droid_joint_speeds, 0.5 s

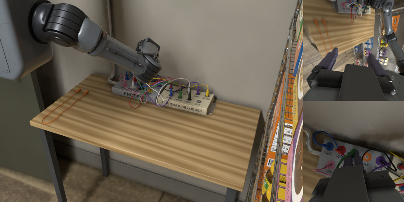R joints 43 32 -49 70 -48 -33 66, 647 -207 84, 46 20 -87, 41 -91 0, 12. L joints 37 63 -23 135 -74 18 137, 350 145 372, 3 -73 -68, -32 -65 69, 94. Torso joints 568. Base. Camera -647 -811 844, 77 33 -54, 39 -92 0

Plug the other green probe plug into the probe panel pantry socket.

[0.01, 0.00, -0.09, -0.04, 0.07, 0.05, 0.00, 1.00, 0.00, 0.00, 0.00, 0.00, 0.00, 0.00, 0.00, 0.00, 0.000, 0.000, 0.000, 0.000]
